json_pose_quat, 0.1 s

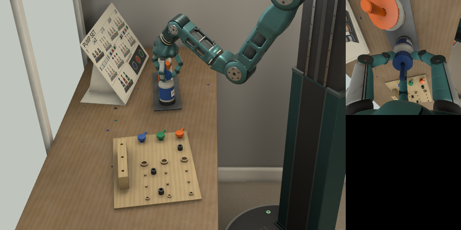R 287 -426 131, 3 -3 -100, -26 97 -3, 41, tips 0 -30 151, 24 14 151, -25 14 151. Base. Camera 1085 1072 1094, -40 -73 -56, -86 51 -5
{"arm": {"position": [0.287, -0.426, 0.131], "rotation": [0.014, -0.130, 0.991, -0.016], "gripper": 0.041, "thumb": [0.000, -0.030, 0.151], "index": [0.024, 0.014, 0.151], "middle": [-0.025, 0.014, 0.151]}, "base": [0.000, 0.000, 0.000]}

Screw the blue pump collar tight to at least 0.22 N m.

{"arm": {"position": [0.287, -0.427, 0.131], "rotation": [0.011, 0.022, 0.999, -0.022], "gripper": 0.024, "thumb": [0.000, -0.002, 0.138], "index": [-0.010, -0.006, 0.128], "middle": [0.010, -0.006, 0.128]}}
